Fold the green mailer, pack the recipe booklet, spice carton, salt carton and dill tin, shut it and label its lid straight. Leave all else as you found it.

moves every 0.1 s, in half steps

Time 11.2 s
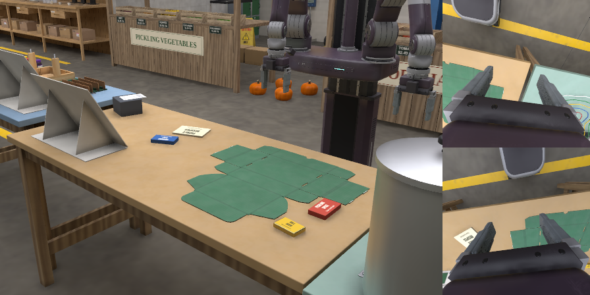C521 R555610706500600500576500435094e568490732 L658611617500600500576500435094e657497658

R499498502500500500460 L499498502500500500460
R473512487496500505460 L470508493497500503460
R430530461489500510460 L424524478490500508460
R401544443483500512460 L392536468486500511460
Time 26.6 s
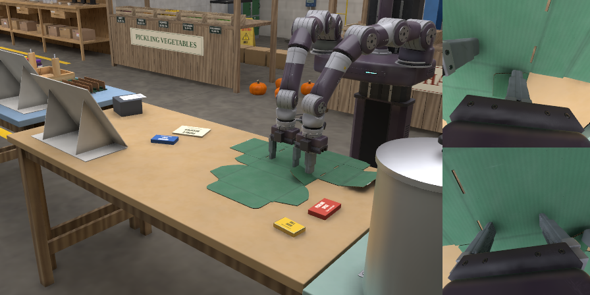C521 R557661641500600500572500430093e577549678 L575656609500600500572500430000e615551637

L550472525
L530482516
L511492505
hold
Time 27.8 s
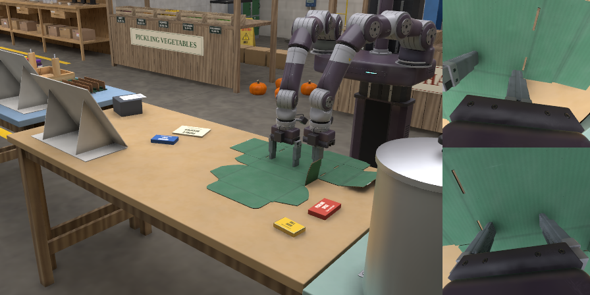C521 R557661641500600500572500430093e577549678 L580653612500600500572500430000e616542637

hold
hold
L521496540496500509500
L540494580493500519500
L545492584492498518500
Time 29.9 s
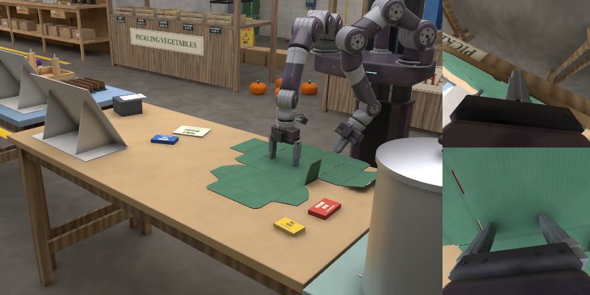C521 R557661641500600500572500430093e577549678 L607666665443581486566536434000e616555667

L495468496
L494458495
L487448490499500497500
L482440481496500494500
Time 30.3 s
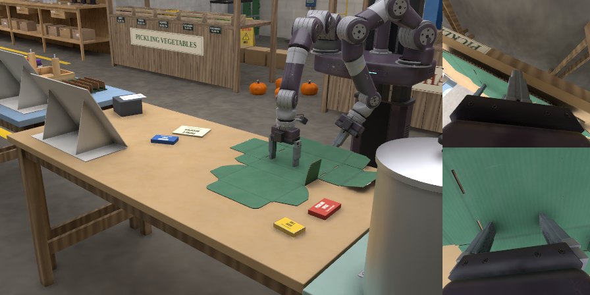C521 R557661640500600500571500430093e577549678 L607657664445582486567534434000e616545666

L478444466495502487500
L477452450494504480500
L476466432496504476500
L475482420496502474500
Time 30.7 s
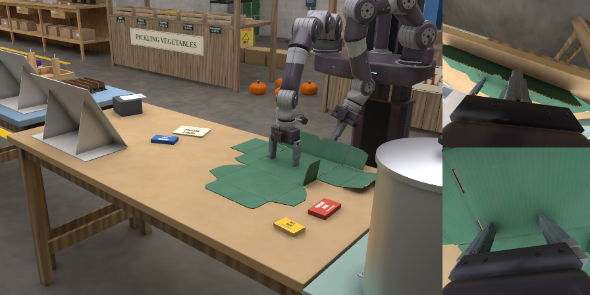C521 R557661640500600500571500430093e577549678 L603647654456588484569522431000e619528660

L470500418496500480500
R503520508 L465514422494500489500
L464526435494500495500
L469532453
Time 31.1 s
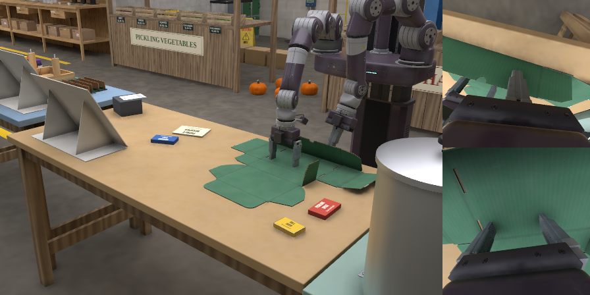C521 R557661640500600500571500429093e577549678 L597650639465592482570513430000e621528651

L502500486497500497500
L541458517500500496500
L565438526502500492500
L577442520505500485500
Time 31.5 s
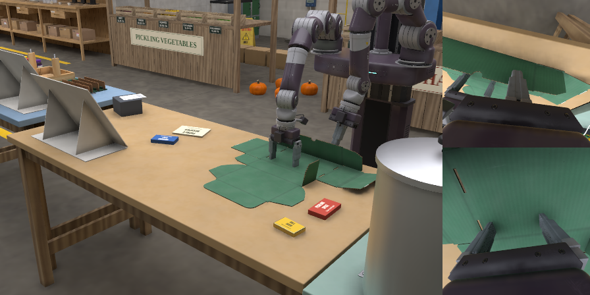C521 R557661640500600500571500429093e577549678 L603644640468593483570511430000e624521651

L589460517507500481500
L594480515506500483500
L564494510503500488500
L524498505
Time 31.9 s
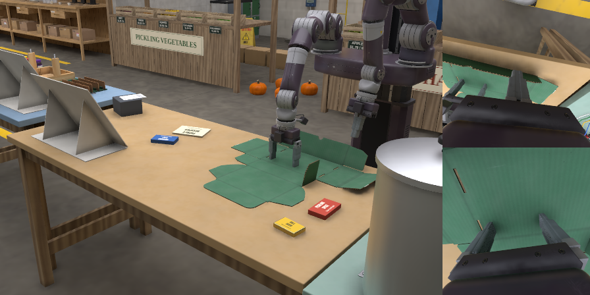C521 R557661640500600500571500429093e577549678 L620638642478597486571506430000e631513649

hold
L499500502
hold
hold
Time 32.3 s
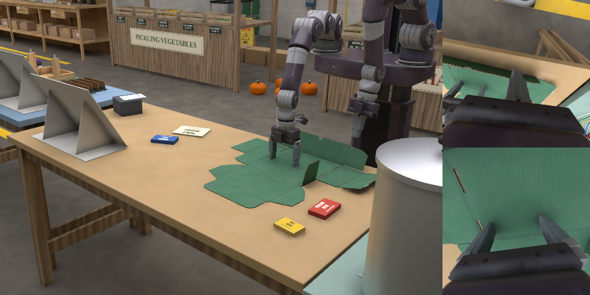C521 R557661640500600500571500429093e577549678 L621638643479597486571506430000e631513649

L530510472499506493500
L558524445497510488500
L548556454497506492500
L517582473494502499500
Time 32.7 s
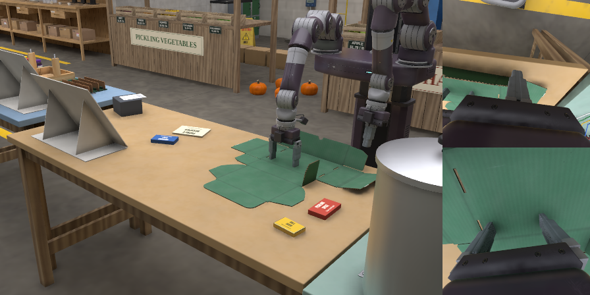C521 R557661640500600500571500429093e577549678 L629647634483598486568501427000e635519640

L488578473
L467556463
L454528452497498501500
L445508448
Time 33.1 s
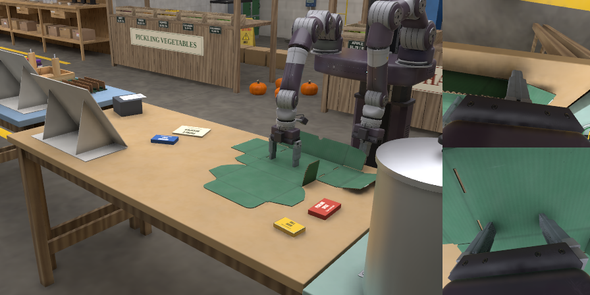C521 R557661640500600500571500429093e577549678 L622657625483597483568500427000e631532635

L437498455
L429496467502500501500
L423494485501500503500
L424494507503500503500
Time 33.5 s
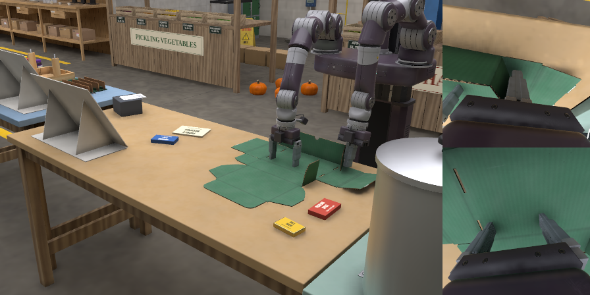C521 R557661640500600500571500429093e577549678 L607657619482597484569501427000e627533636

L430492532503500503500
L443494551503500503500
L461498566504500506500
L473504567505500504500
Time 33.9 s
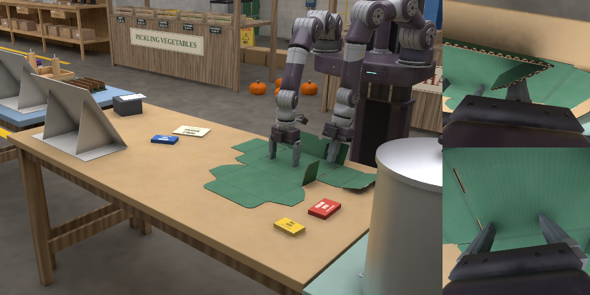C521 R557661640500600500571500429093e577549678 L596656631479597487569505427000e621532644

L465504528507502494500
L447498480509502484500
L436492457511500481500
L440492459508500482500
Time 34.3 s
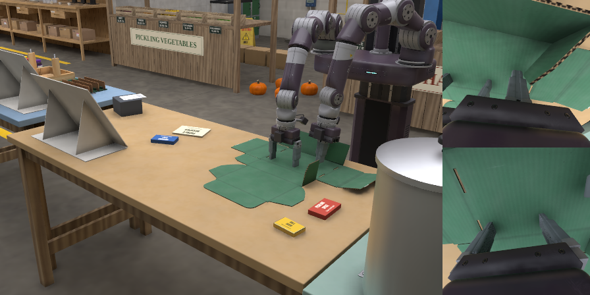C521 R557661640500600500571500429093e577549678 L584656627489599494569503427000e617535646

L464494477
L488496492502500496500
L498498499
hold
